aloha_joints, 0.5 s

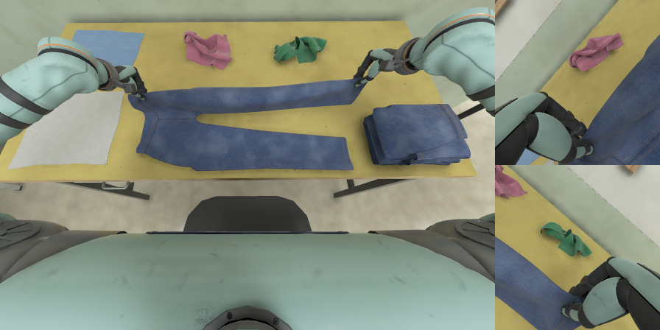R joints 36 78 -24 117 84 -76 69, 503 -313 955, 0 14 -99, 100 0 0, 0, tips 14 31 104, 18 42 105, 4 40 105. L joints 34 75 -28 119 73 -81 74, 495 319 915, 0 0 -100, -100 -1 0, 1, tips 12 -28 105, 18 -41 105, 2 -41 106. Torso joints 229. Base. Head 0 63. Camera 125 0 1325, 32 0 -95, 0 -100 0
[0.602, 1.314, -0.493, 2.084, 1.275, -1.407, 1.285, 0.01, 0.012, -0.028, 0.105, 0.018, -0.041, 0.105, 0.002, -0.041, 0.106, 0.623, 1.368, -0.411, 2.042, 1.460, -1.319, 1.209, 0.00, 0.014, 0.031, 0.104, 0.018, 0.042, 0.105, 0.004, 0.040, 0.105, 0.229, 0.000, 0.000, 0.000, -0.001, 1.100]

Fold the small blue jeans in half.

[0.575, 1.354, -0.475, 2.133, 1.288, -1.404, 1.313, 0.00, 0.017, -0.065, 0.085, 0.014, -0.017, 0.090, 0.004, -0.030, 0.099, 0.559, 1.436, -0.364, 2.099, 1.499, -1.272, 1.221, 0.00, 0.017, 0.064, 0.086, 0.014, 0.018, 0.091, 0.004, 0.029, 0.098, 0.229, 0.000, 0.000, 0.000, -0.002, 1.099]
